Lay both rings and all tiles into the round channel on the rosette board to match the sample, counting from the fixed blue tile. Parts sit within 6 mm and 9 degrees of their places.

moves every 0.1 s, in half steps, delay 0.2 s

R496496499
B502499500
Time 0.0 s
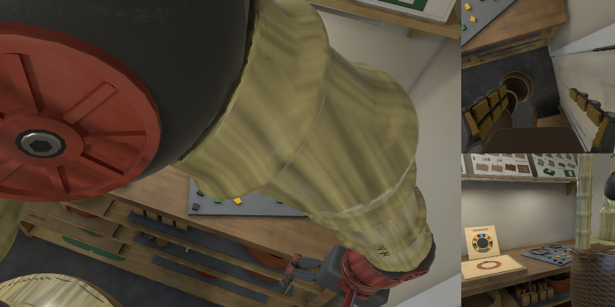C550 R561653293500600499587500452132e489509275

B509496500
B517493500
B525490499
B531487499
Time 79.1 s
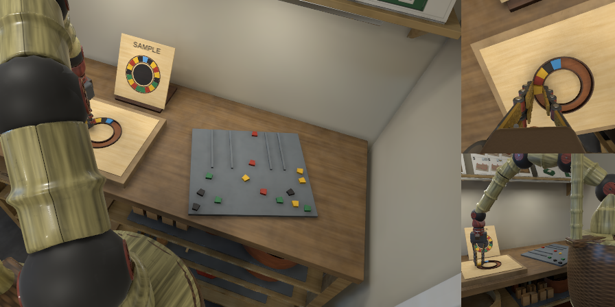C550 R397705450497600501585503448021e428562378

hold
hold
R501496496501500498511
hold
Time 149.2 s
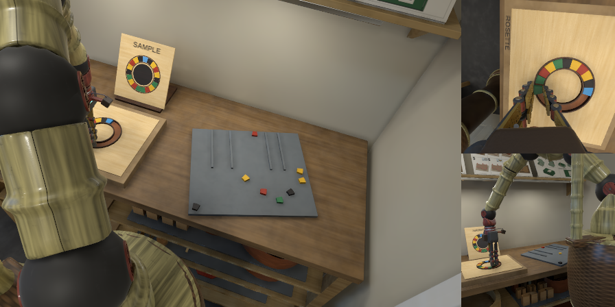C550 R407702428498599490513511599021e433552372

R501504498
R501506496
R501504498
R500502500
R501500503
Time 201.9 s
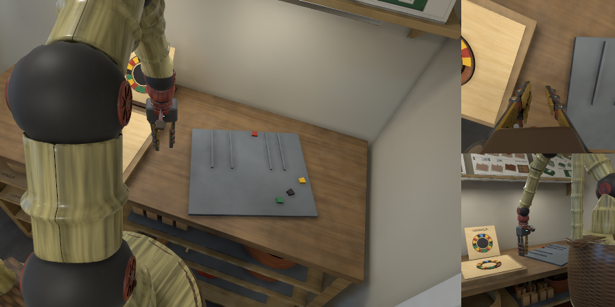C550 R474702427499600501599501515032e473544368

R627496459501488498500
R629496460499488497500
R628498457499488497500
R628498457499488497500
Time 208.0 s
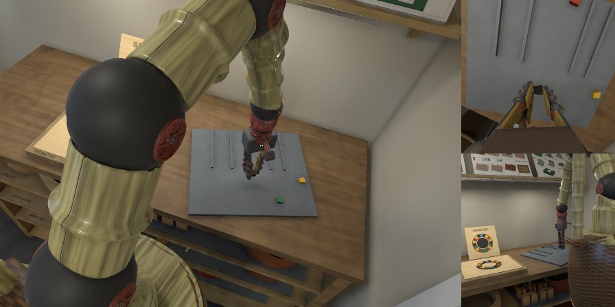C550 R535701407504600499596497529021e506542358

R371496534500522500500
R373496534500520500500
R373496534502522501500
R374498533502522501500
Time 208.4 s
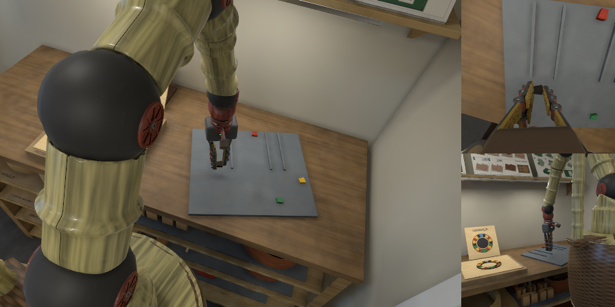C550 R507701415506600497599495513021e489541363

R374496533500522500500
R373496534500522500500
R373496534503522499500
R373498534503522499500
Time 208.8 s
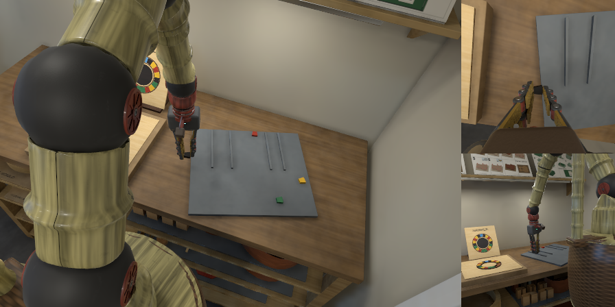C550 R484701421507600497600493499021e476542366

R373496534500522500500
R373496534500522500500
R374498533503520499500
R378500532503520499500
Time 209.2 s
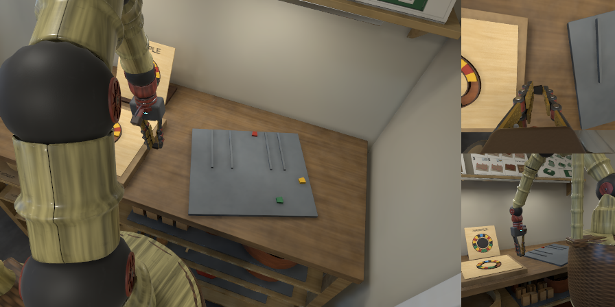C550 R456700428509600496598491483021e459545369

R390498530502520501500
R405502523502516501500
R429502517502512501500
R451502511502508501500
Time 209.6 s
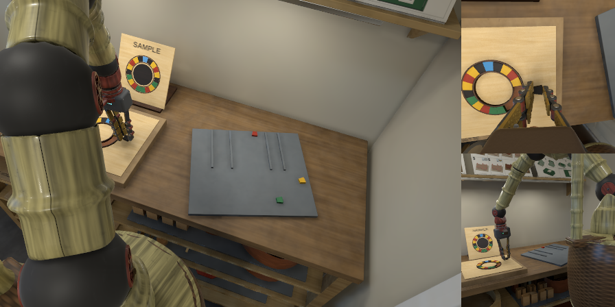C550 R432701435510599495594489469021e444551372

R474500507501506503500
R489498502
R498498499
hold
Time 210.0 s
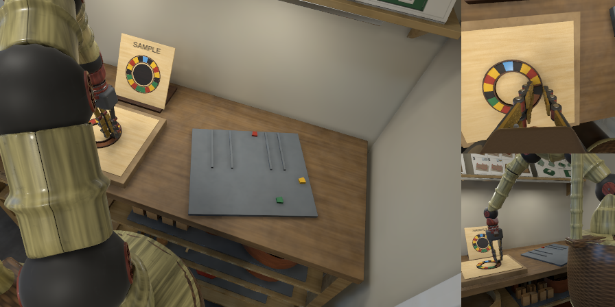C550 R422702437510599495592489463021e438554373

hold
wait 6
R501494496501500498500
R504494495
hold
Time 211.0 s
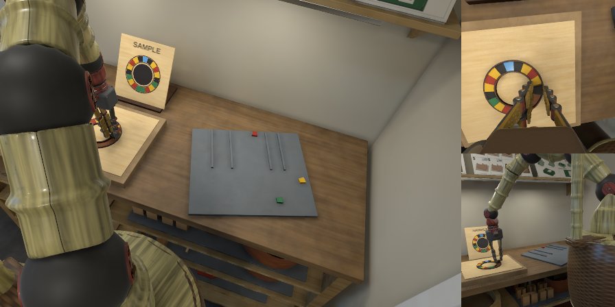C550 R422703438509599496592490463021e438555373

R501496496
hold
hold
R501502496499500502500
R501506496
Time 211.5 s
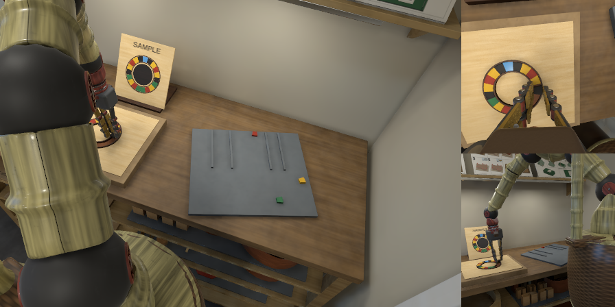C550 R422702437510599496592489463021e438555373

R501506496
R501504498
R498502499
R496500499
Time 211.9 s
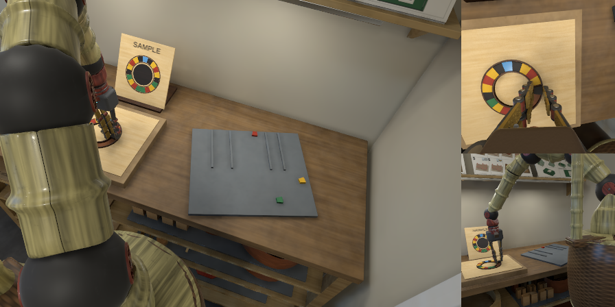C550 R422704437509599495592490463021e438556373

R496498499502498505500
R501498498505496510500
R503498499505496515500
R504498500506496513500
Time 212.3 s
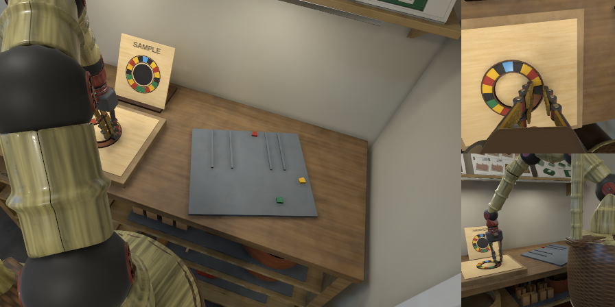C550 R422705438508600496593491464021e438556374

R503498499503498508500
hold
hold
R499496497500500500510
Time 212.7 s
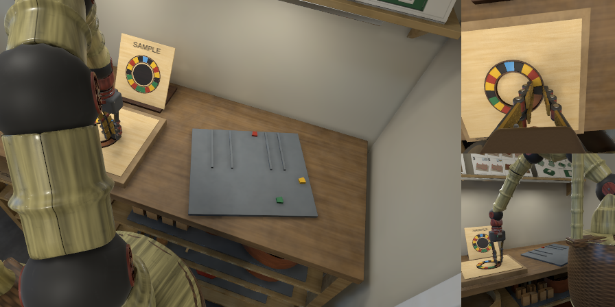C550 R423705438499600499594500466021e441554373

hold
hold
hold
hold
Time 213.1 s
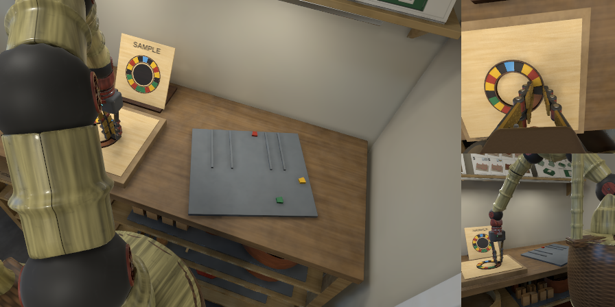C550 R422705438500600499594500466024e441554373

hold
hold
hold
R501496496
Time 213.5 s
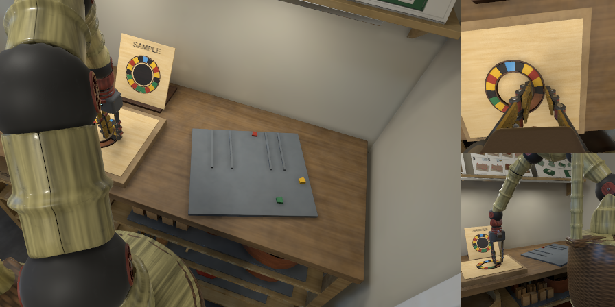C550 R422705438500600499594500466031e441554373

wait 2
R501494496
R506490496
R519486490500498500500
R539482483500496500500
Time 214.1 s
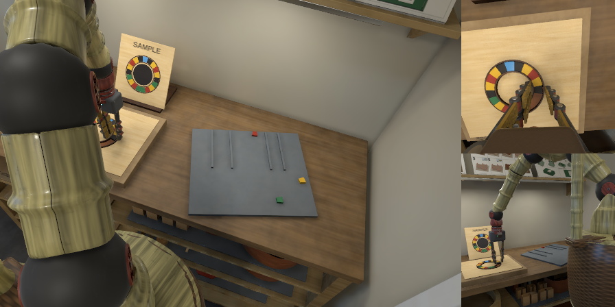C550 R423705438500600499594500466031e441554373

R571484472502494501500
R601488462502492501500
R621494455500488500500
R630494454501488498500
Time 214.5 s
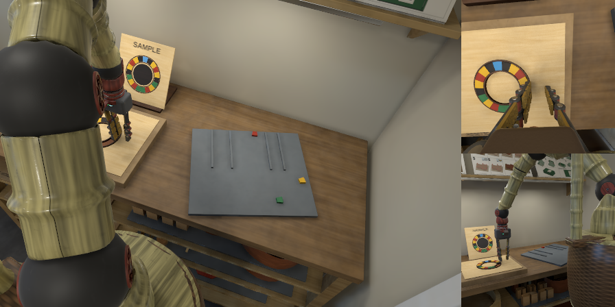C550 R437702433499600500595501470031e450548370

R631498450499488497500
R630496452499488497500
R631498450501488498500
R631496450501488498500
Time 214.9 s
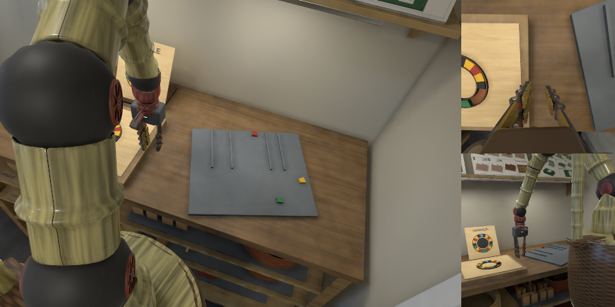C550 R461702424499600500598501478031e462544368

R633498451499488497500
R633496451499486497500
R632496453501486498500
R633498451501488498500
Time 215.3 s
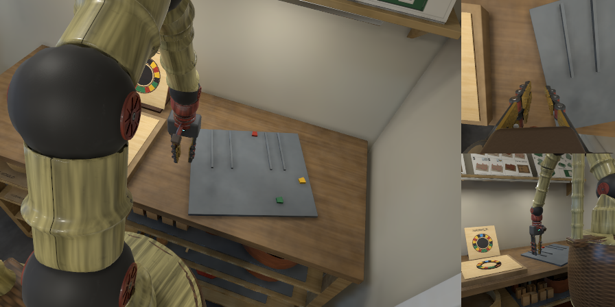C550 R492702413499600500599501488031e482541362

R633498451499488497500
R633496451499488497500
R633496451499488497500
R633498451499488497500
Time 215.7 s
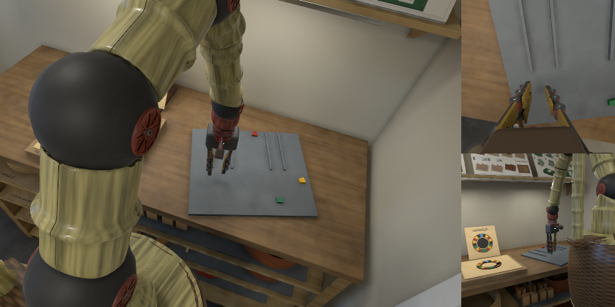C550 R520702404499600500600501497031e499541356

R630502452500488496500
R628504453501488496500
R615510457501488498500
R601514462499490497500
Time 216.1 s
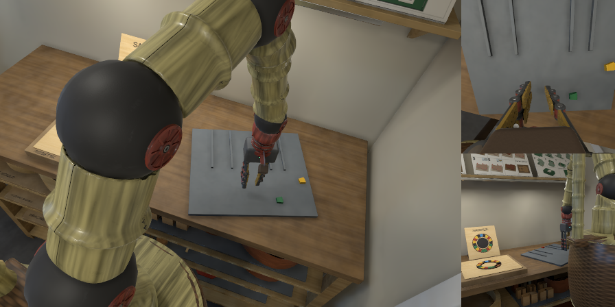C550 R547703394499600501600501506031e515543350

R575516471499494497500
R552516482499496497500
R528512489
R513506494
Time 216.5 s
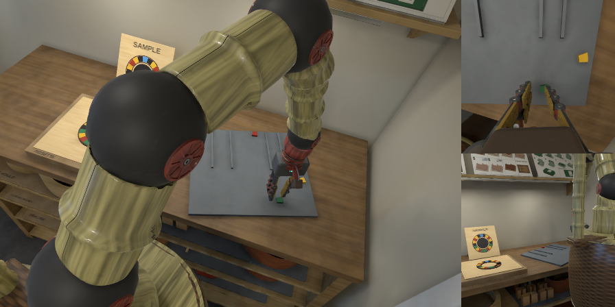C550 R563706388499600500599501511031e524547347

R503502499501498498500
hold
hold
hold
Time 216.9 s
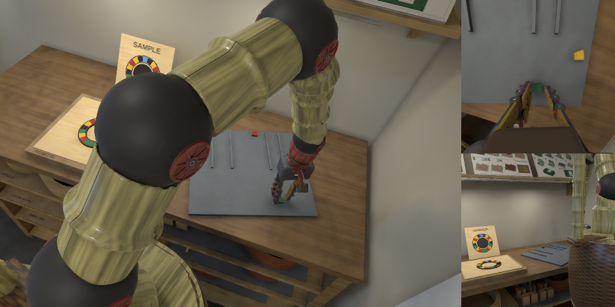C550 R566708387499600500599501513031e527549346

hold
R498496499
R496496500
hold
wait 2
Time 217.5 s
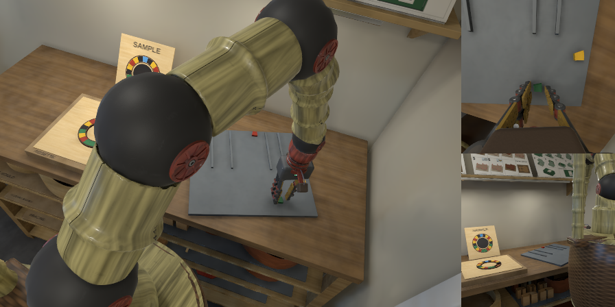C550 R566708388500600500599500513031e527549347

R498504499
R496510499501502498500
R496514499
R498510499
